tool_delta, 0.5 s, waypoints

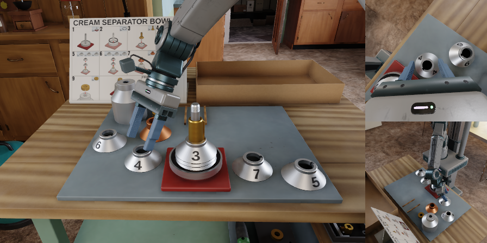R -104 318 485, -38 87 -32, -64 1 77, 62. Base. Camera 393, -1 50 87, 100 3 0

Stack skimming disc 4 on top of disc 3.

R488501519 B500500500
